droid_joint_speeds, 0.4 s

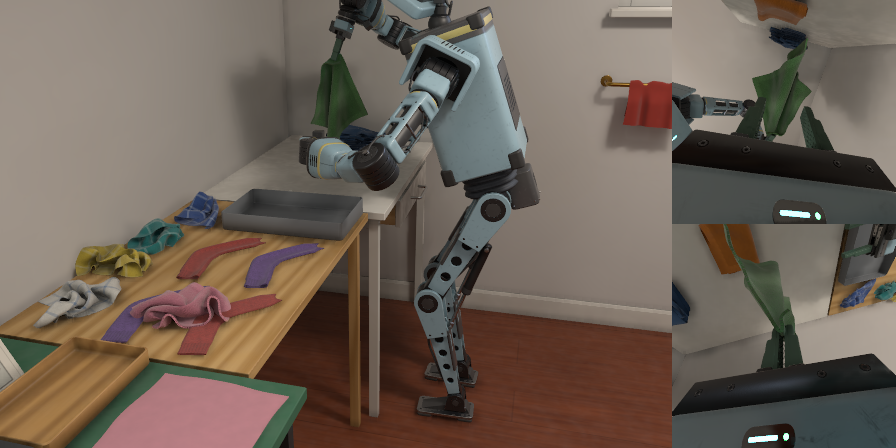R joints 119 38 -65 110 96 -100 71, 457 -131 1205, 28 20 -94, -9 98 18, 5. L joints 45 53 -45 110 138 -41 -87, 422 111 972, 11 -99 -8, 99 11 1, 49. Torso joints 461. Base. Camera -235 2115 1489, 28 -89 -36, -96 -29 -2

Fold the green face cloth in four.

[-0.01, 0.02, 0.01, 0.05, -0.03, 0.04, 0.43, 0.98, 0.00, 0.00, 0.00, 0.00, 0.00, 0.00, 0.00, 0.55, 0.000, 0.000, 0.000, 0.000]
